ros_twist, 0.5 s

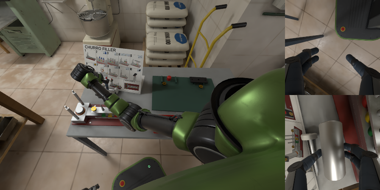R 637 -34 888, -20 -10 -98, -74 67 8, 49, tips 0 -32 144, 12 34 146, -12 34 146. L 139 217 692, 27 -2 -96, -96 7 -27, 70, tips 0 44 145, 12 -43 147, -12 -43 147. Base. Head -28 54. Camera 97 -33 1532, 51 -27 -81, -47 -88 0

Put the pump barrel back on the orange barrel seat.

right_twist: {linear: {x: -0.067, y: -0.104, z: 0.023}, angular: {x: 0.11, y: -0.56, z: -0.38}}
right_gripper: {position: 0.034}
right_thumb: {thumb_x: 0.000, thumb_y: 0.000, thumb_z: 0.000}
right_index: {index_x: 0.000, index_y: 0.000, index_z: 0.000}
right_middle: {middle_x: 0.000, middle_y: 0.000, middle_z: 0.000}
left_twist: {linear: {x: 0.000, y: 0.000, z: 0.000}, angular: {x: 0.00, y: 0.00, z: 0.00}}
left_gripper: {position: 0.070}
left_thumb: {thumb_x: 0.000, thumb_y: 0.000, thumb_z: 0.000}
left_index: {index_x: 0.000, index_y: 0.000, index_z: 0.000}
left_middle: {middle_x: 0.000, middle_y: 0.000, middle_z: 0.000}
cmd_vel: {linear: {x: 0.000, y: 0.000}, angular: {z: 0.000}}
head: {pan: 0.00, tilt: 0.00}
